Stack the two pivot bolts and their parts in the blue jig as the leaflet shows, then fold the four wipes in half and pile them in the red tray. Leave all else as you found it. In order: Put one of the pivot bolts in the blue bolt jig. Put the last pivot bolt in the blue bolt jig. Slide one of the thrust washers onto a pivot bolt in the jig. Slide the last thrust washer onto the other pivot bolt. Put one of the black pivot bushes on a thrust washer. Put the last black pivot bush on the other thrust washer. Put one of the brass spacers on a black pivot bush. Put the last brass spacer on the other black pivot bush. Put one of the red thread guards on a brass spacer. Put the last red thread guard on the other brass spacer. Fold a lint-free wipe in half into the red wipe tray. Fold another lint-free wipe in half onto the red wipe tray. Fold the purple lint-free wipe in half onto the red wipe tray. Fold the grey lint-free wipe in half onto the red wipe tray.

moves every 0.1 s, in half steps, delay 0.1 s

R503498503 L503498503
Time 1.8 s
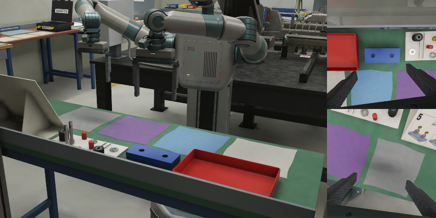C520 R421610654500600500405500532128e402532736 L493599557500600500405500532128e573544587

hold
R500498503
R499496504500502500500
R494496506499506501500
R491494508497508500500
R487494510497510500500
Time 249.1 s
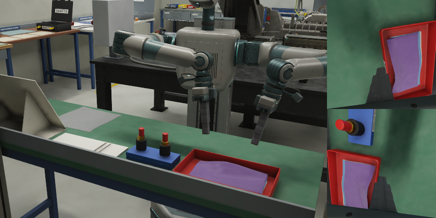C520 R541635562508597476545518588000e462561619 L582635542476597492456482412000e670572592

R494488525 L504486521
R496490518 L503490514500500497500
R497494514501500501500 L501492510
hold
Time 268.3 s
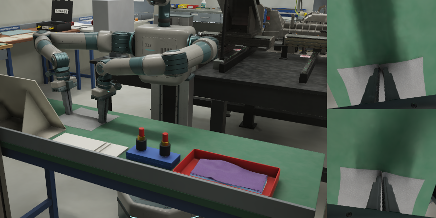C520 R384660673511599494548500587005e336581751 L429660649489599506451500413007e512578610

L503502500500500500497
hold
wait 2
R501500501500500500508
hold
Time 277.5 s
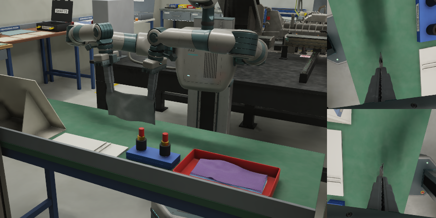C520 R442620642510599493546502589003e390568716 L488621618488599504454498411002e574554583

R533496482 L533496482
R540496478 L540496478
R544496473 L545496475
R550496471497500500500 L551496472
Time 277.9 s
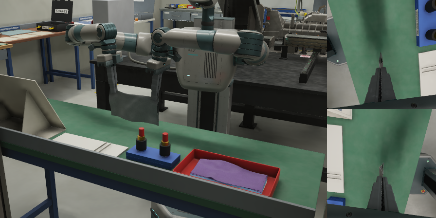C520 R447620639510599493546502589003e391567711 L492620615488599504454498411002e579554581

R555496468 L555496468
R561494465e515478432 L560496464497500500500
R565494461e520476421 L565496461
R571494455e525472414 L572496457
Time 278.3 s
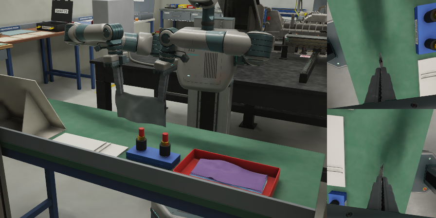C520 R454620634510599492546502589003e392564702 L500620610488599504454498411002e587555578

R577494452499498501500 L578494454
R581494451 L581494451500498500500
R582494450 L582494450
R582494450 L582494450
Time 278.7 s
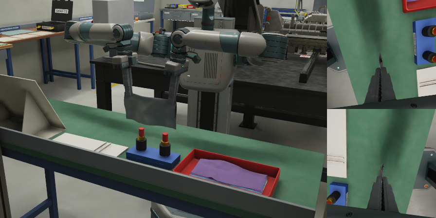C520 R465619626509599492546503589003e396560688 L511619603488599503454497411002e600556576

R582494450497500500500 L582494450497500500500e592508496
R582494450 L582496450e595508499
R582494450 L582496450e595510502
R584496448 L585496450e593508506
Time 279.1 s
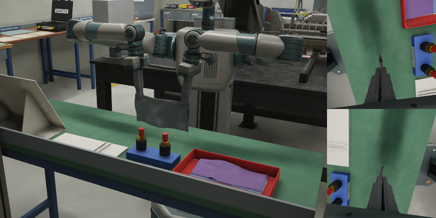C520 R478619618509599492546503589003e403556673 L523619595488599502454496411002e614557575

R584496448 L585494450
R584496448 L584494448500498500500
R582494450497500500500e564484420 L582494450
R582494450e565484424 L582494450497498500500
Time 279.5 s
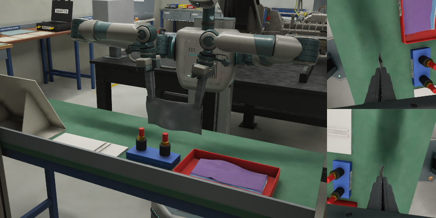C520 R490618610509599491546504589003e412554660 L536618587487599502454496411002e629558577

R582494450497498500500e568484427 L582494450
R582494450 L581494451
R582494450 L581494451
R582494450497500500500 L582496450
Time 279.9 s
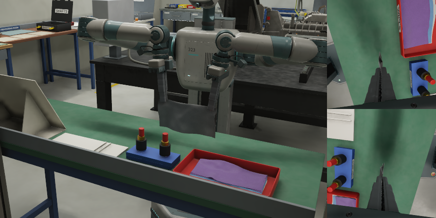C520 R503618602509599491545505589003e422551648 L548618579487599501455495411002e642560579

R581496448 L582496450499500501500
R579494450496500501500 L582496450
R579494450 L581494451
R581494451 L581494451497498500500
